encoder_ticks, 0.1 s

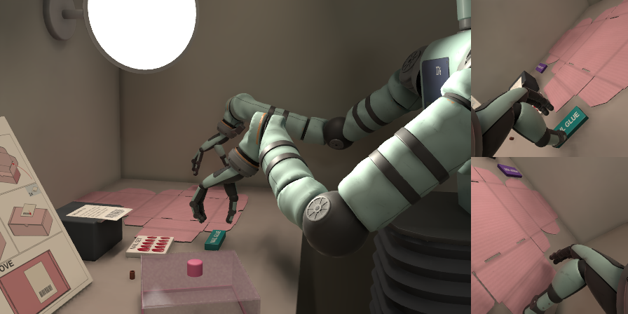R joints 42 44 -1 71 70 -90 21, 607 -422 841, -11 -1 -99, 99 9 -11, 81, tips 13 -10 103, 18 89 104, 3 90 105. L joints 50 13 -44 99 47 -118 99, 507 -7 835, 0 0 -100, -100 -1 0, 41, tips 13 -13 105, 17 -66 105, 3 -67 105. Torso joints 220. Base. Camera 326 883 1120, 16 -97 -17, -99 -17 3
2520,2544,2034,2856,2848,1027,2291,81,13,-10,103,18,89,104,3,90,105,2616,2193,1542,3172,2579,709,3169,41,13,-13,105,17,-66,105,3,-67,105,220,0,0,2048

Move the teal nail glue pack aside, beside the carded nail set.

2520,2544,2034,2855,2849,1028,2290,81,13,-10,103,18,89,104,3,90,105,2612,2200,1527,3158,2561,746,3157,41,13,-13,105,17,-66,105,3,-67,105,220,0,0,2048
